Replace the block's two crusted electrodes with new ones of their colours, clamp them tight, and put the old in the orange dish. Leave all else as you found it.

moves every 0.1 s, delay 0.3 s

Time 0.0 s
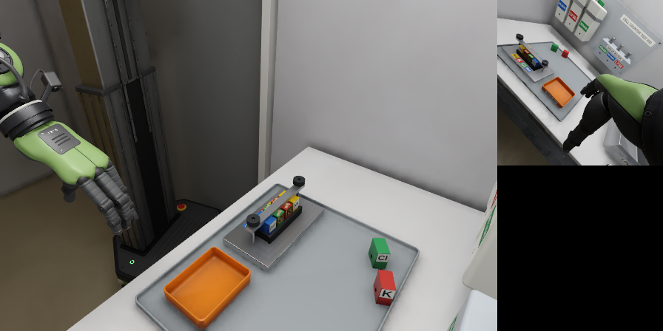C534 R445586345500600500592500461096t515488623i521606624m504606625r487607622e388482383

hold
R501502502499501499500
R503504505497503496500
R506507508496505494500
R509509511495507493500
R513510515495508492500
R519511519495508492500
R526510522495509492500
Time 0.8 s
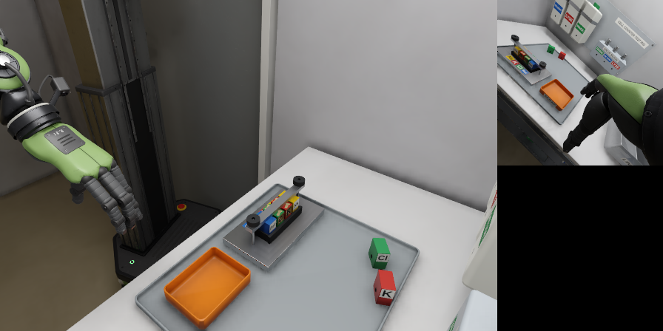C534 R447588347506600496590493457096t515488623i521606624m504606625r487607622e384486386

R533508526496509491500
R540505530497509491500
R546502533498509492500
R552496537500508492500
R556490540501507492500
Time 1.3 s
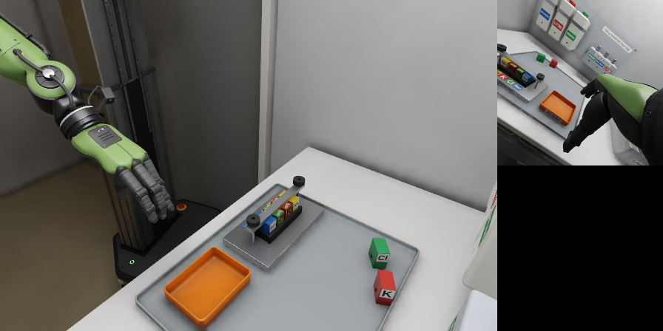C534 R460593358519597486580476445096t515488623i521606624m504606625r487607622e375507397

R559483542503506493500
R560477543504504493500
R560470545504502493500
R557465546505500493500
R553460545505499493500
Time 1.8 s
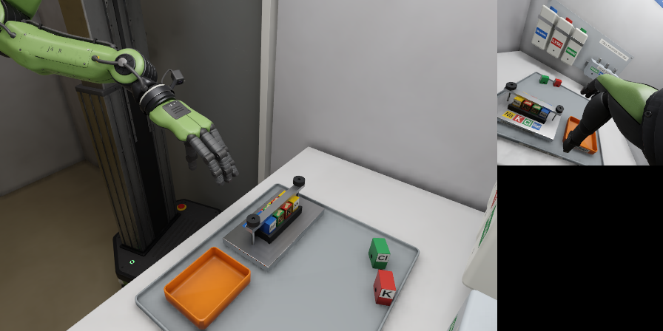C534 R491587380531594485567467434096t515488623i521606624m504606625r487607622e388542420

R548458544506498494500
R543457542505497494500
R537458539505496494500
R530461535504496495500
R524464531504496496500
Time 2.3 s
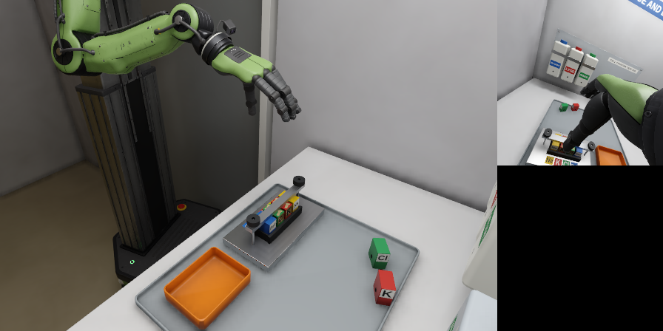C534 R515568401540591493565466432096t515488623i521606624m504606625r487607622e408555436

R516475522502496497500
R508488510501498498500
hold
hold
hold
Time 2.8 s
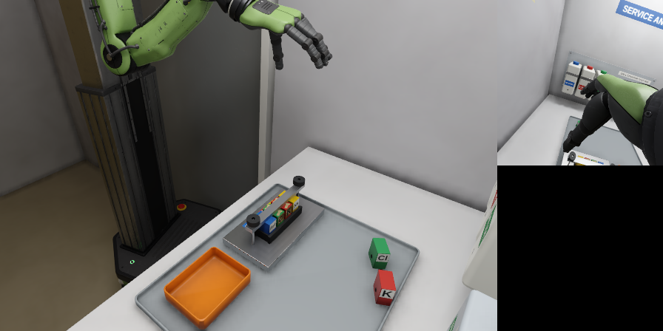C534 R528551416547588501567465434096t515488623i521606624m504606625r487607622e429558449

R500501501
hold
R500501501
hold
hold
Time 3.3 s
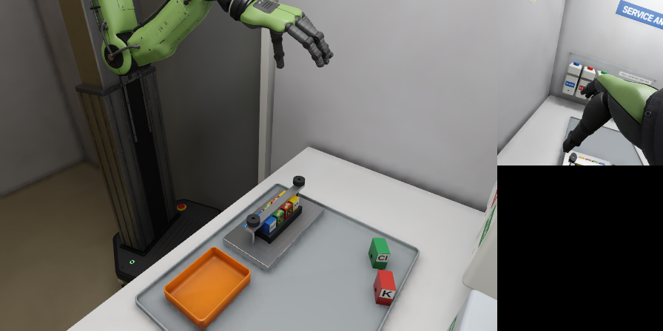C534 R528551416547588502567465434096t515488623i521606624m504606625r487607622e430558449

hold
R500500501
hold
hold
hold
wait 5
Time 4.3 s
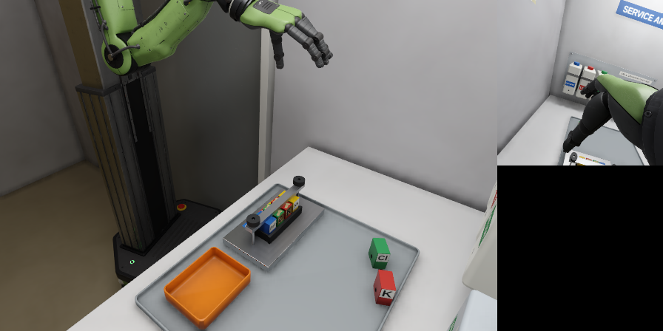C534 R528551416547588502567465434096t515488623i521606624m504606625r487607622e430558450

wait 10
R500501500
R500505500e500505500
R500511500e500512500
R500517500e501518500
R500522500e500521500
R500526500e498523501
R500528501e497523502
R500524501e499522501
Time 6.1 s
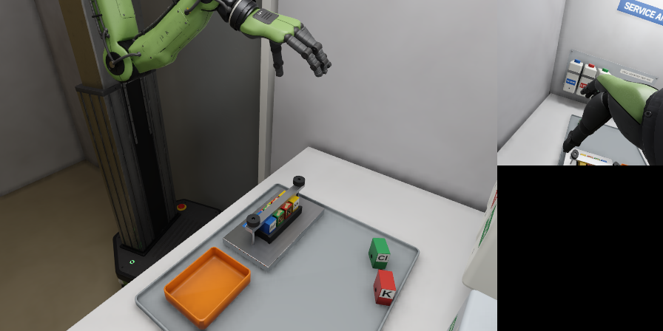C534 R528557416547588502567465434096t515488623i521606624m504606625r487607622e429562450

R500522500e500522500
R500521500e501522500
R501522500e500522500
R501521500e501521500
R500521500e500521500
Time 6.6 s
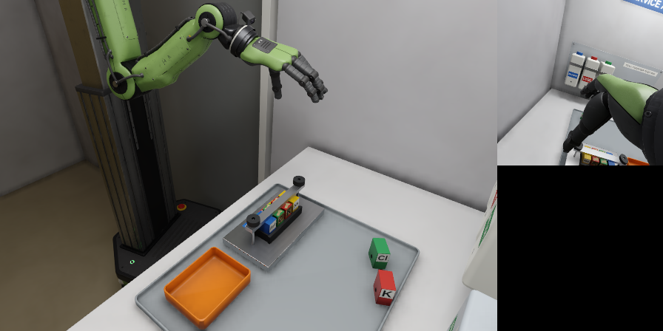C534 R528570416547588502567465434096t515488623i521606624m504606625r487607622e429574450

R500522500e500522500
R500522500e500522500
R500521500e500522500
R500520501e501521500
R500521501e500522500
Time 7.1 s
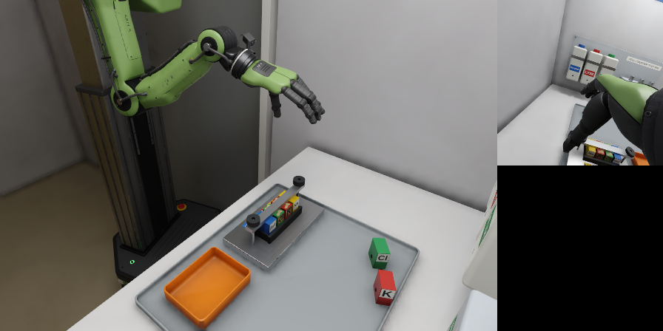C534 R528581416547588502567465434096t515488623i521606624m504606625r487607622e429585450

R500522500e500522500
R500522500e500522500
R500521500e501522500
R500517500e503522499
R500512500e503517499
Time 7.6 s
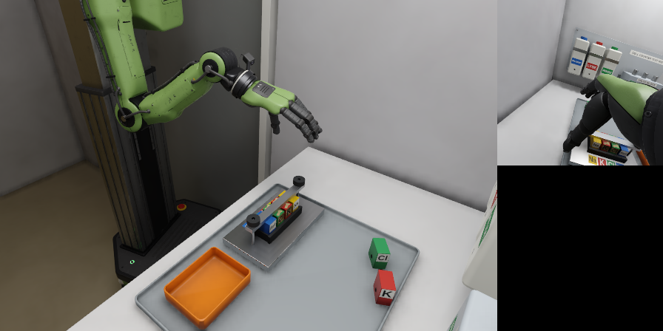C534 R528592416547588502567465434096t515488623i521606624m504606625r487607622e429596450

Re502509499
hold
hold
hold
hold
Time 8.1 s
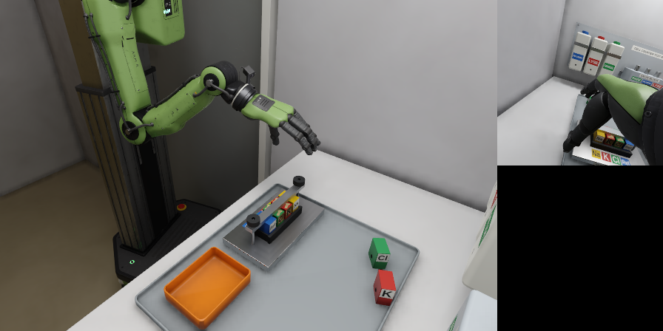C534 R528598416547588502567465434096t515488623i521606624m504606625r487607622e430605450

hold
Ri498500500m500487500r500495501
Ri496500500m500461491r500472499
Ri495500500m501444468r501440477
Rm502454454r502442452
Ri498500500m502477460r505467452
Rm501494479r502492468
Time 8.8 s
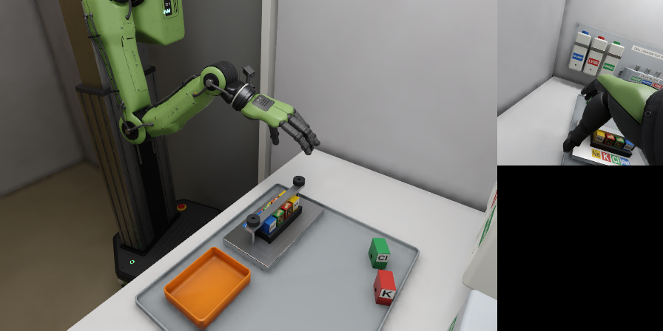C534 R528598416547588502567465434089t515488623i518605624m504578621r487588622e430605450

hold
Rr500500494
Rt500506501i500494501
R500499498502502500500t500512501i500489501
R500498496504504500500t500513501i500488501
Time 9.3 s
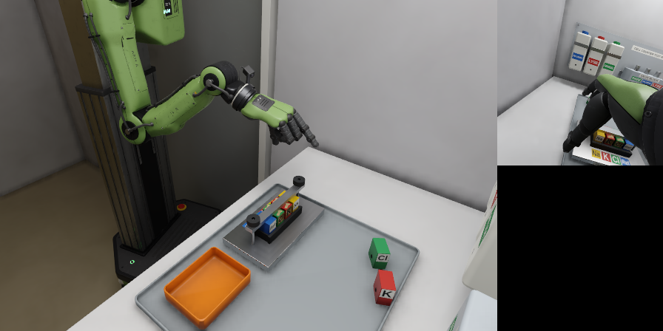C534 R528598416547588502567465434072t515488623i516605624m506544575r490540569e430605450

R500498493505505501500t500513500i500487500
R500499491506506501500t500512500i500486500
R500501487507508502500t500513500i500487500
R499505484508509502500t500513500i500488500
R499509481508510503500t500512499i500489499m500500499r500500499
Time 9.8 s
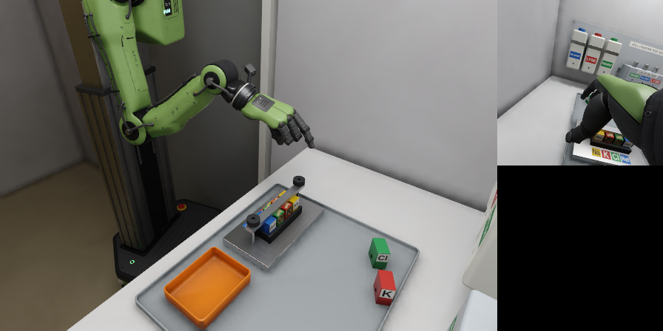C534 R528598414547588504564469430051t515502624i516591625m506544575r490540566e431605448

R499512480508511503500t500499500i500499500r500500501
R499513480509511503500t500501500i499500500r500500501
R498512481508511503500t501514497i501485497m500500499r500500499
R498510484507510503500t500501500i500499500m500500501r500500499
R498509487507509502500t500499501m500500501
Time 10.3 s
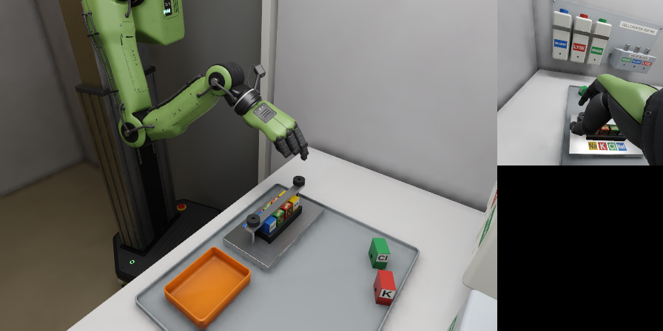C534 R528601407544589509553482417025t515519624i516573625m506543574r490540566e433603440

R499506491506508501500r500500501
R500504493505506501500
R500503495503505500500
R499502497502503500500
R499501498501502500500
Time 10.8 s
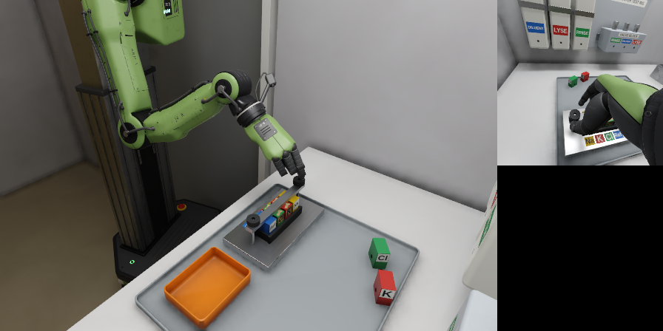C534 R527606399543589514538496408024t515519625i515574625m506543574r490540566e435601435

hold
hold
hold
hold
hold
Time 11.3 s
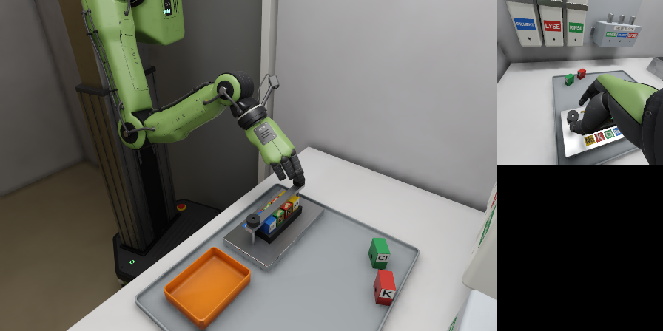C534 R527607398543589515533499406025t515519625i515574625m506543574r490540566e435600434

hold
R500499500
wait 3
R502506501501500499500t500502499i500499500
R505512502501500498500t501513498i501491499m500500499r500500499
R506515502501500497500t500503500i500498501m500501500r500500499
R505514502501500497500t500510499i500492499m500500499
R503509502t499496501i499502501m500500501r500500501
Ri499501500r500500501
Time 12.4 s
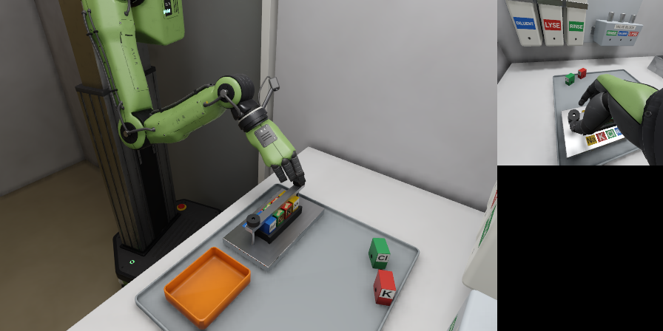C534 R528609398545588515533500406020t516523624i516572625m506543574r490540566e435601435

Rt499494500
Rt500498500
Rt500501500i500499500
R496499500
R492499500499500501500
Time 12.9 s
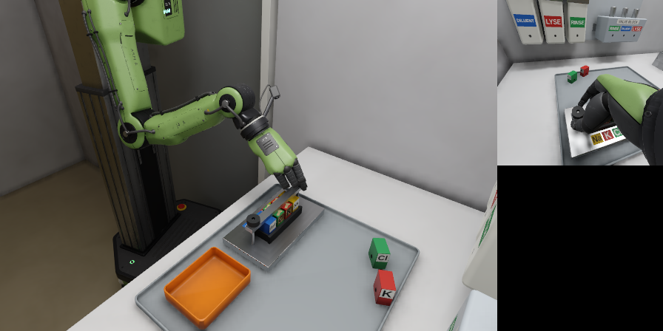C534 R530613399547587516533500406020t515523624i515571625m506544575r490540566e434602436

R489500505
R491500511501500499500
R502500510502500497500
R513501507502500496500
R517501511503499494500i501493499
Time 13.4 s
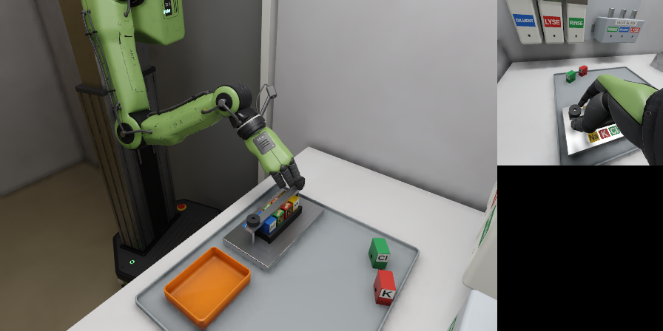C534 R526613400546587516533500406018t515524625i515570626m506544575r490540566e430602437

R515501513503499495500i501491499
R512500495500500500500i502488499
R508499473496501506500i501488499
R498499472496501508500
R488500484497500507500i500501500
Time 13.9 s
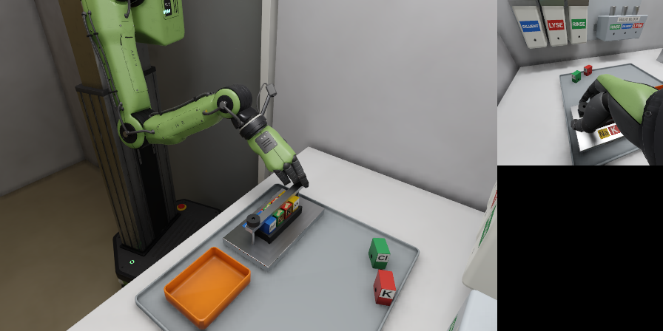C534 R531613404552583519533501406021t515524625i514576626m506544575r490540566e433603440

R485499488497500506500i500504500
R487499489497500506500t496509498
R488500506500500500500t495512498
R491501527503499493500t498513498
R502501529504499492500
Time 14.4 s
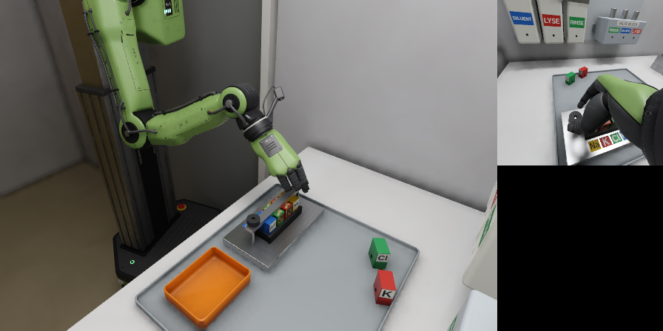C534 R530613395543589514533499405025t518515626i516567625m506544575r490540566e435600433

R513499517503499493500t501500500
R517500512503499494500t501497501i500496500
R515502512503499495500i501491500
R513500495500500500500i502489499
R509499474497501506500i502488498
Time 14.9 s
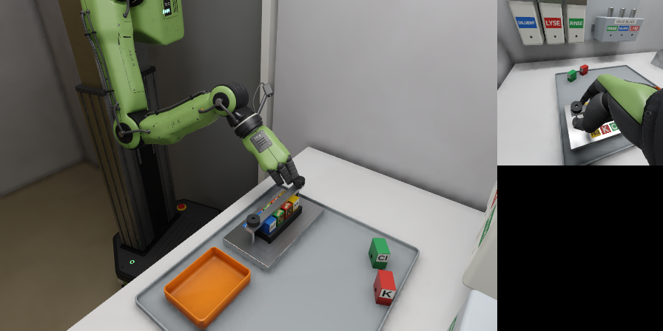C534 R527612401549585517533500406017t514528623i514577626m506544575r490540566e431603438

R498498471496501508500i501494499
R488500484497501507500i499501500
R484499488497500506500i499503501
R486499489497500506500t496509498
R488500506500500500500t496512498
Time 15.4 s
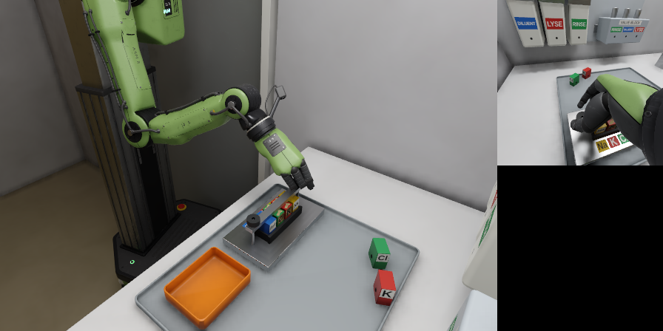C534 R533613396547587516533500406020t517520625i516566625m506544575r490540566e437600435

R492501527503499493500t498513498i500501500
R502501529504499492500
R512499517503499493500t501500501
R516501512503499494500t501497501
R515502512503499495500t501496501i501491499
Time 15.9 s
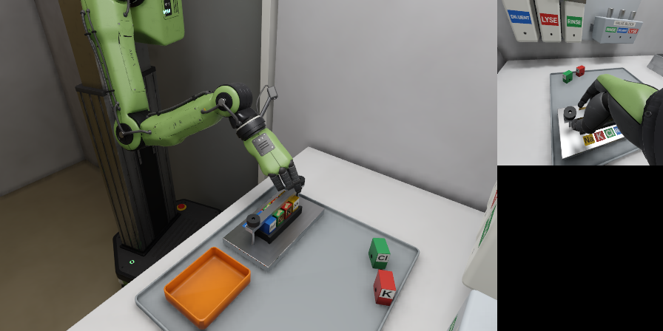C534 R526613398545588515533500406016t514526624i515569626m506544575r490540566e431602435

R513500495500500500500i502488499
R509498474497501506500i501488498
R498498471496501508500
R488500484497501507500i499501500
R484500488497500507500i499503501
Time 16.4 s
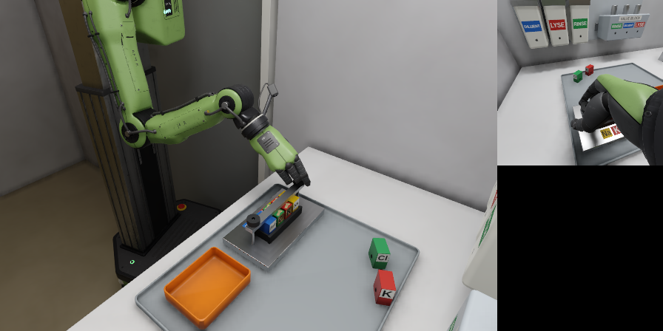C534 R532613403552583519534501406018t515525625i515571626m506544575r490540566e434603440

R486499489497500506500t496509499i500503501
R488500506500500500500t495512498i500502500
R491501527503499493500t498513498
R502501529504499492500
R513500517503499493500t501500500
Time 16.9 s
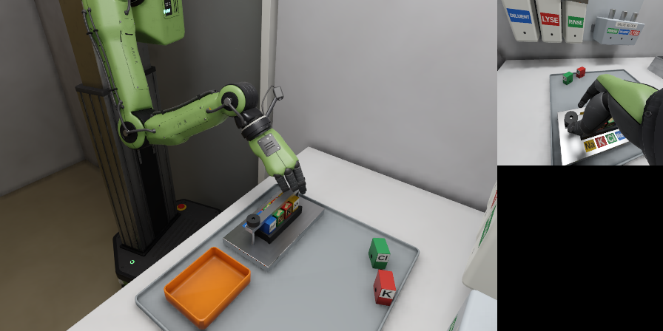C534 R528612393541590513533499405025t516516625i515568625m506544575r490540566e435600432

R517500512503499494500t501497501
R515501512503499494500i502491500
R513500495500500500500i502489499
R509499474497501506500i501488499
R498498471496501508500i500494499
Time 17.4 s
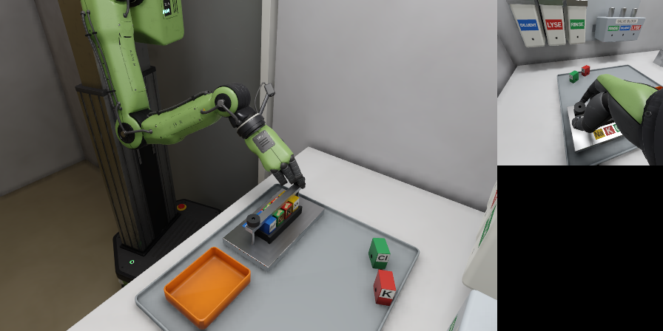C534 R529612402551584518533500406019t514527624i514578626m506544575r490540566e432603439

R487500483497501507500i499501500
R484500488497500507500
R486499489497500506500t495510498i500503500
R488500506500500500500t495512498
R491502527503499493500t497513497
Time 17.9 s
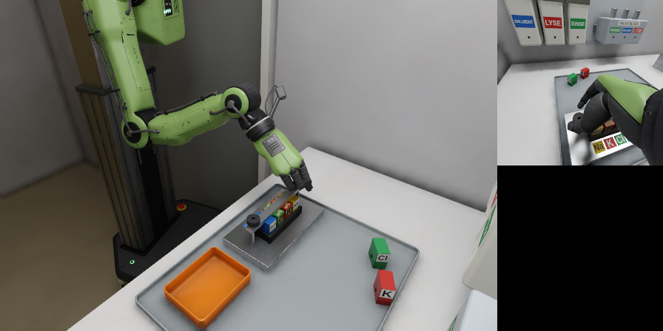C534 R530612395544588515532499405024t519516626i515567625m506544575r490540566e436600433

R502501529504499492500t499507498
R513499517503499493500t501500500
R517500512503499494500t502497501
R515501514503499494500i501491500
R509500505501499498500t500498501i501489499
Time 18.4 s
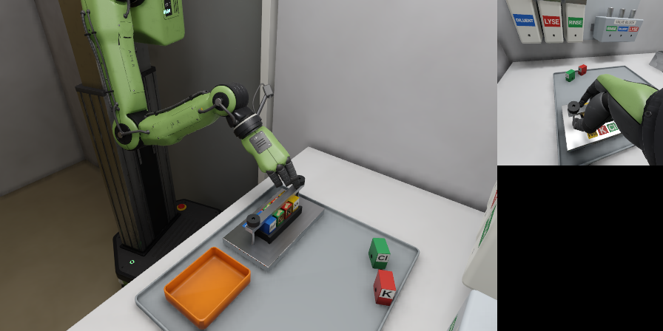C534 R526612401547587516533500406015t513528623i515573625m506544575r490540566e430602437

R504499492499500502500t500498501i501489499
R496499483497501505500i501491499
R491500484497501506500
R492500491
hold
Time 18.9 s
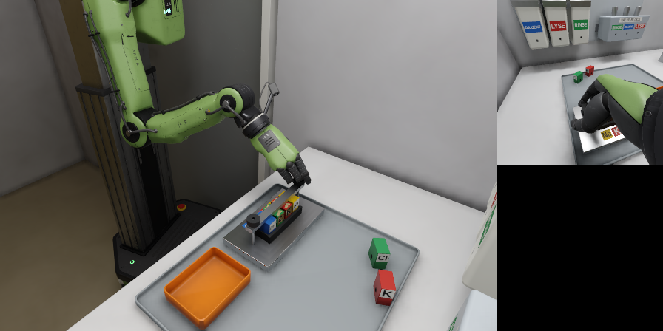C534 R532612403552583519534500406017t515525624i515569625m506544575r490540566e434602440

Ri499500500
hold
R500500500500500501500i499501499
R496499500
R492499501499500502500i500503500
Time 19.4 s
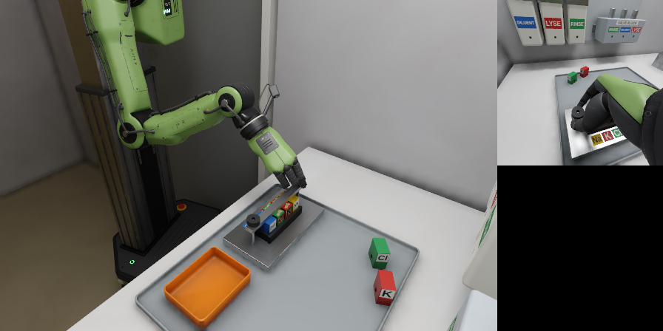C534 R529612399548586516533499406016t515524625i516566625m506544575r490540566e434602436

R489500506500500501500
R491500511501500499500i500502501
R502500510502500497500
R513500507502499495500
R517501511503499494500i501494499
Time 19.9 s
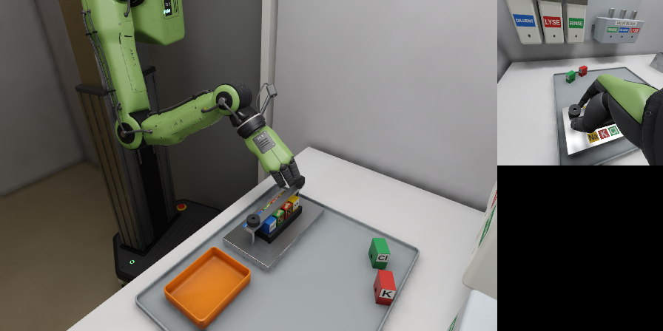C534 R527612399546587516533500406018t515524625i515569625m506544575r490540566e432602436

R515501513503499495500i502491499
R513501495500500500500i502488499
R509499473496501506500i501487498
R498498472496501508500
R488499485497501507500i500501500
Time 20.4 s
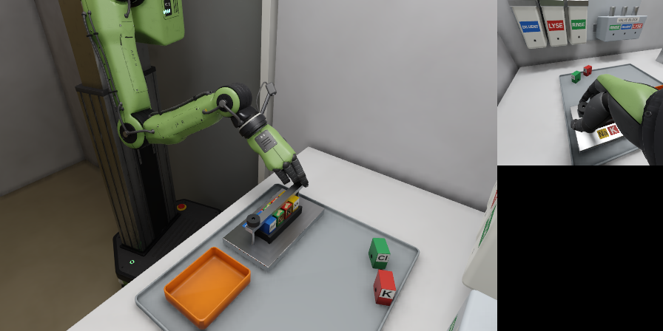C534 R531612403552583519533501406022t515524625i514577626m506544575r490540566e433603440

R485499489497500506500t498506499i500504501
R486499489497500505500t496509498
R488500506500500500500t496512498
R491502527504499494500t498513498
R502501529504499492500t500506499
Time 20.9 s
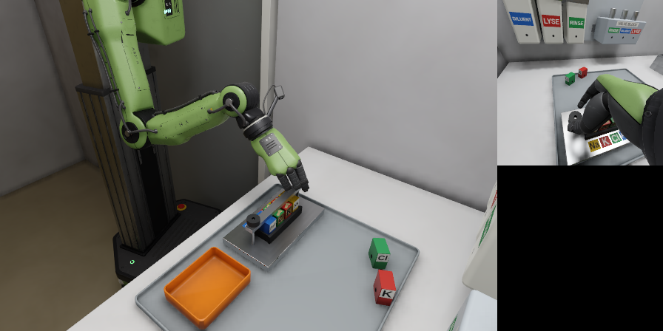C534 R529612395543589514532499405025t518516626i516567625m506544575r490540566e436600433

R513499517503499493500t501499500
R517500512503499494500t501497501
R516501512503499494500t501497501i502491499
R513500495500500500500i501489499
R509499474496501506500i501488498
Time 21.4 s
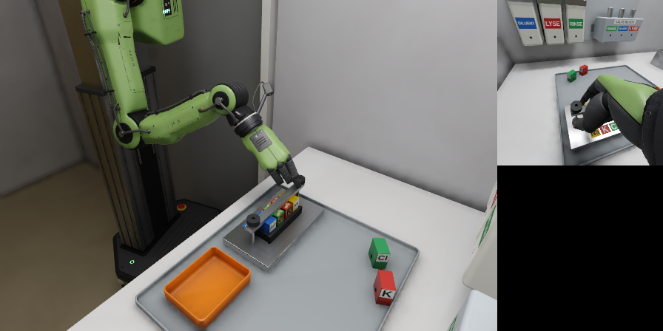C534 R527612401549585517533500406018t514528624i514577626m506544575r490540566e431603438

R498498472495501508500i500494499
R488500484497501507500i500501500
R484499488497501507500
R486499489497500506500t494509499i499503501
R488500506500500500500t494512498
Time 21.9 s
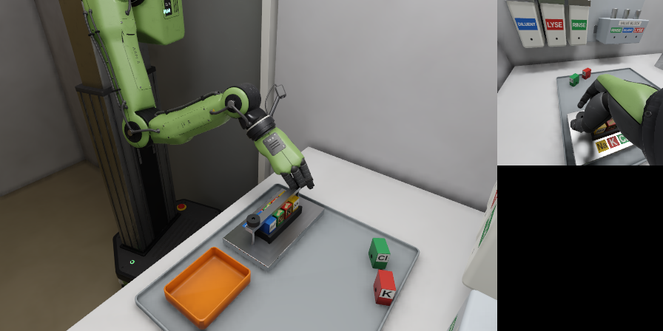C534 R533612397547587516533499406020t517520625i516566625m506544575r490540566e437600435

R491502527503499493500t498513498
R502501529504499492500t500506499
R512499517503499493500t501499500
R517500512503499494500i501496499
R515501512503499494500t501497501i502491499
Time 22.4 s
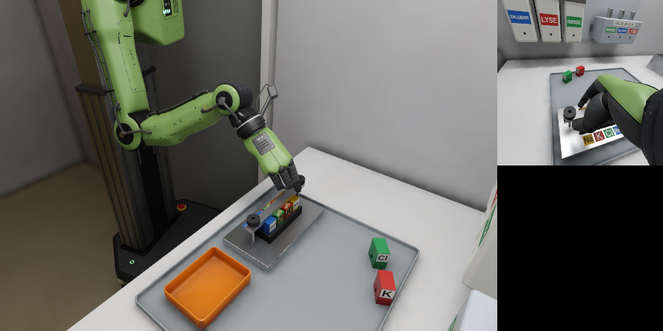C534 R526612398545588515533500405015t513526624i515569626m506544575r490540566e431602435

R513500495500500500500i502488498
R509498474496501506500t501499500i502488498
R499498472496501508500
R488500484497501507500i500501501
R484500488497501507500i499503501
